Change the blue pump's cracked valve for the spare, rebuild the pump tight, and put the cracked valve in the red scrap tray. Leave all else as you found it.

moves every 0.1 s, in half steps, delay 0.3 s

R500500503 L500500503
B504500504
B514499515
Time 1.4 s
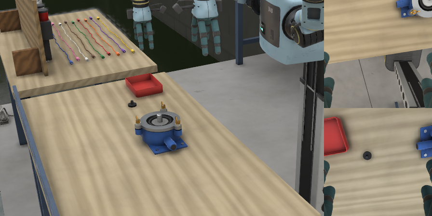C525 R471657734500600500518500402112t519434631i519566631m481566631r481434631e520614792 L523626626500600500481500598112t519566631i519434631m481434631r481566631e597583614

B527498529
B538498540
B543498544
B542498543
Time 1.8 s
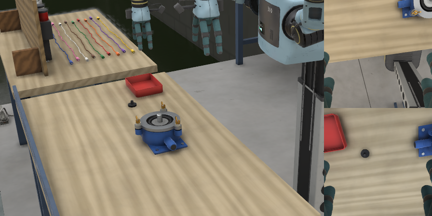C525 R469656730499600500521500402112t519434631i519566631m481566631r481434631e517614790 L524626624499600500479500598112t519566631i519434631m481434631r481566631e597583614

B535498537
B524498526
R516492507 B510499512
hold
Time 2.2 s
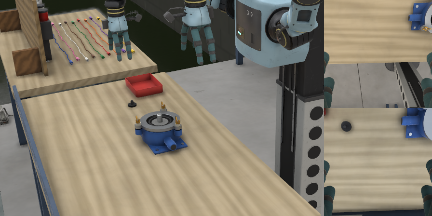C525 R449658708501600500533500406112t519434631i519566631m481566631r481434631e493614775 L516627610501600500467500594112t519566631i519434631m481434631r481566631e594583610

hold
hold
hold
hold
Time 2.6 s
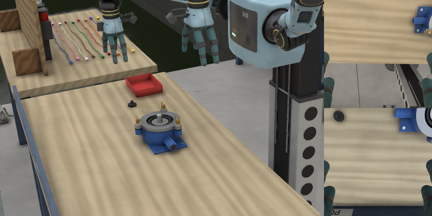C525 R447656703500600500536500407112t519434631i519566631m481566631r481434631e484613770 L518626607500600500464500593112t519566631i519434631m481434631r481566631e594584608

hold
hold
hold
Rt500512500i500488500m500488500r500512500 L502506510t500488500i500512500m500512500r500488500
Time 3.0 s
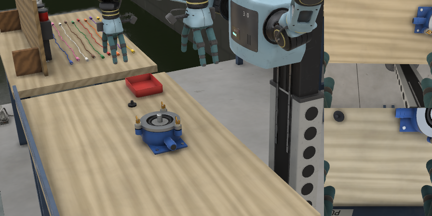C525 R447657703500600500536500407112t519434631i519566631m481566631r481434631e485614769 L517627606500600500464500593112t519566631i519434631m481434631r481566631e593583608

L496512513
Rt500511500i500489500m500489500r500511500 L495512511t500489500i500511500m500511500r500489500
Rt500510499i500490499m500490499r500510499 L497506509t500489499i500511499m500511499r500489499
Rt500511500i500490500m500490500r500510500 Lt500489500i500511500m500511500r500489500
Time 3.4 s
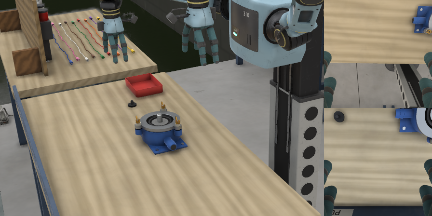C525 R447657703500600500536500407098t519443632i519558632m481558632r481442632e485614769 L517627608500600500464500593099t519557632i519442632m481442632r481558632e593583608

Rt500511500i500489500m500489500r500511500 Lt500489500i500511500m500511500r500489500
Rt500512500i500489500m500489500r500511500 Lt500488500i500512500m500512500r500488500
Rt500511500i500489500m500489500r500511500 Lt500488500i500511500m500511500r500489500
Rt500512500i500489500m500489500r500511500 Lt500488500i500511500m500511500r500489500
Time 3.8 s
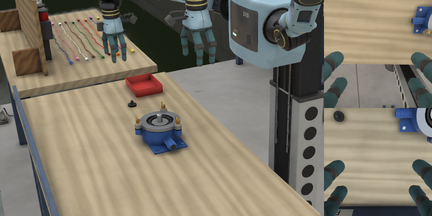C525 R447657703500600500536500407077t519454631i519547631m481547631r481453631e485614769 L517628608500600500464500593077t519545631i519453631m481453631r481547631e593583608

Rt500512500i500489500m500489500r500511500 Lt500488500i500512500m500512500r500488500
R503500503t500512500i500488500m500488500r500512500 L503498503t500488500i500512500m500512500r500488500
Ri500488500m500488500r500512500 Lt500489500i500512500m500512500r500488500
Rt500506500i500489500m500489500r500511500 Lt500495500i500511500m500511500r500489500
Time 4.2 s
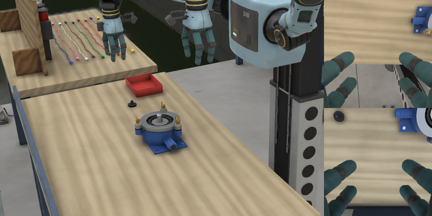C525 R447657703500600500536500407046t519471631i519533632m481533632r481467632e485614769 L517628608500600500464500593046t519529631i519467631m481467631r481533631e593583608

R503498503i500494500m500494500r500506500 Lt500496500i500506500m500506500r500494500
Rt500504499i500495498m500495498r500505498 Lt500497499i500504499m500504499r500496499
Rt500501500i500498500m500498500r500502500 Lt500490497i500513496m500513496r500487496
Ri500499500m500499500r500501500 Lt500499500i500502500m500502500r500498500
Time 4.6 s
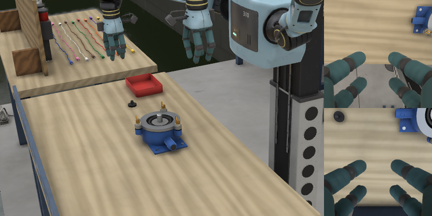C525 R447657703500600500536500407026t519479631i519522632m481522632r481478632e485614769 L517628608500600500464500593025t519520631i519479631m481479631r481521631e593583608

Lt500502501
L505500494500496503500
L514502480503488508500
L523508464506478514500t500501500e541520483
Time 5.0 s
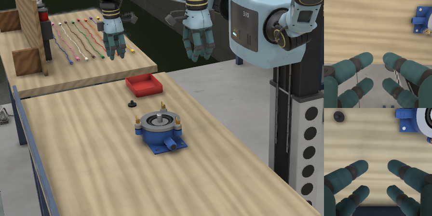C525 R447657703500600500536500407022t519481631i519519631m481519631r481481631e485613769 L517628608500600500464500593015t519516631i519485630m481485630r481515630e593583608

L531516450512468519500i500499500m500499500r500501500e557530477
L535528442518460525500e570546472
L535544442525456529500e577566465
L527560454534454531500e578588461
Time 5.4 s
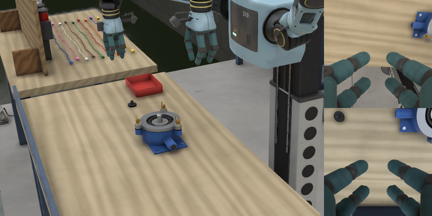C525 R447657703500600500536500407022t519481631i519519631m481519631r481481631e485613769 L519629603493600503454494589019t519518631i519483631m481483631r481517631e599586606

L511576477542456534500e568608457
L488586510551460534500e552628456
L459590552556470534500e525644455
L440592587556488528500e492654456
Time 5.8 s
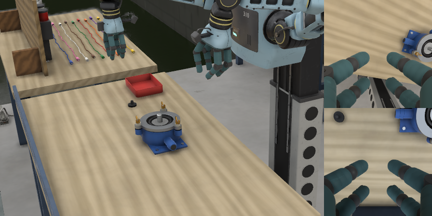C525 R447657703500600500536500407022t519481631i519519631m481519631r481481631e485614769 L523637595475596514438473574020t519518631i519482631m481482631r481518631e610596601

L434602605546514516500e451658459
L436610621530542503500e410650467
L435612639514564497500e375626478
L436600662498578496500e344596494
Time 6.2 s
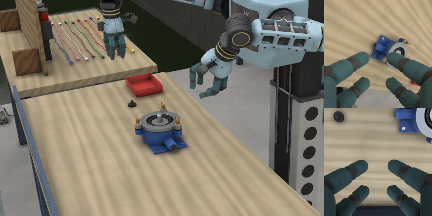C525 R447657703500600500536500407022t519481631i519519631m481519631r481481631e485614769 L515654606455579541438439549020t519518631i519482631m481482631r481518631e614625592

R502500504 L442586679483588495500e329560507
L456572678469590495500e322526523
L471560662457590496500e327492535
L484552636448586497500e337466548
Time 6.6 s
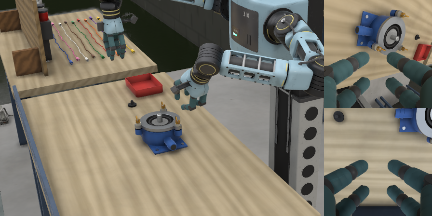C525 R447657703500600500536500407022t519481631i519519631m481519631r481481631e485614769 L504672631478578558460438568020t519518631i519482631m481482631r481518631e591644590

L492544602442578500500e355446555
L492534570439570506500e380436558
Re500502497 L484520540445562514500e411432551
L477508519453554521500e439434542
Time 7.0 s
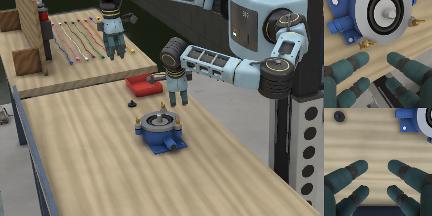C525 R447657703500600500536500407022t519481631i519519631m481519631r481481631e485614770 L500682655506592538501461592020t519518631i519482631m481482631r481518631e563640596

L476500505462544522500e460448531
L480496501472532518500e472462524
L489496500485520510500e486476515
hold
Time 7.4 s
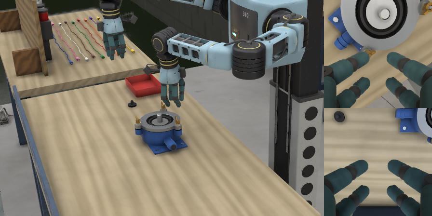C525 R447657704500600500536500407022t519481631i519519631m481519631r481481631e485614769 L496685660504600507535492593020t519518631i519482631m481482631r481518631e550630604

hold
hold
hold
hold
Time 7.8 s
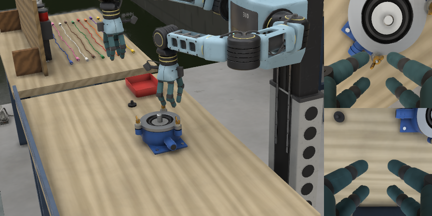C525 R447657703500600500536500407022t519481631i519519631m481519631r481481631e485614769 L494685660500600500544500590020t519518631i519482631m481482631r481518631e549626605

hold
L503510500499500501500
L501522499
L503540497
L503554497
L504560498
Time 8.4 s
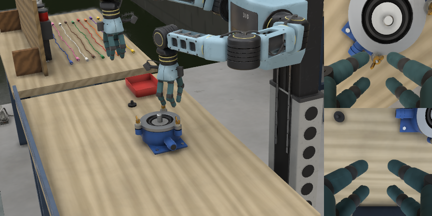C525 R447657703500600500536500407022t519481631i519519631m481519631r481481631e485614769 L494686659500600500543500590020t519518631i519482631m481482631r481518631e549627605

L504560498
L504550498
L503536497500492500500
L500520492500452500500
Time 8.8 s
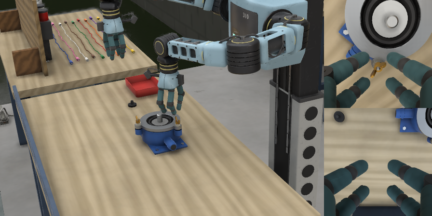C525 R447657703500600500536500407022t519481631i519519631m481519631r481481631e485614769 L494693659500600500543500590020t519518631i519482631m481482631r481518631e548630605

L498508484500404500500
L501500479499366501500
L505498477499352501500e511496488
L509498478499348501500
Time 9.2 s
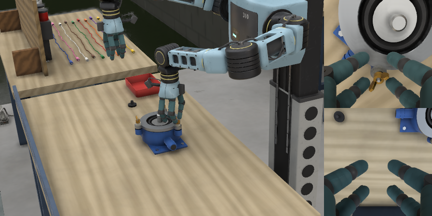C525 R447657703500600500536500407022t519481631i519519631m481519631r481481631e485614769 L495701658500600500537500593020t519518631i519482631m481482631r481518631e548633605

L514498480500346500500
L516498483500346500500
L521498487500346500500r500499500
L524500492500346500500
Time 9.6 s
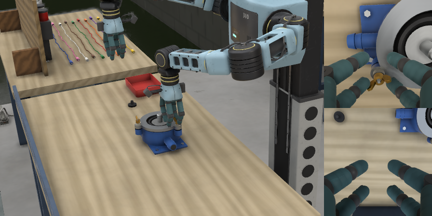C525 R447657703500600500536500407022t519481631i519519631m481519631r481481631e485614769 L495701654500600500449500586020t519518631i519482631m481482631r481519631e551633603

L525500496500346500500e512498490
L526500502500346500500
L524498506500346497500
L522498512500346497500
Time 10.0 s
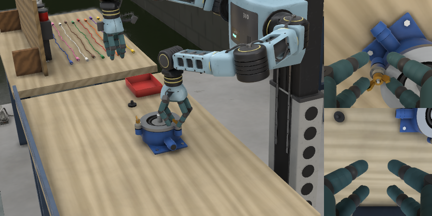C525 R447657703500600500536500407022t519481631i519519631m481519631r481481631e485614769 L498701652500600500403500524020t519518631i519482631m481482631r481518631e554634601

L520498516501346499500
L516500521500346500500
L512498519500362500500m500502500
L506490508500446500500r500500499
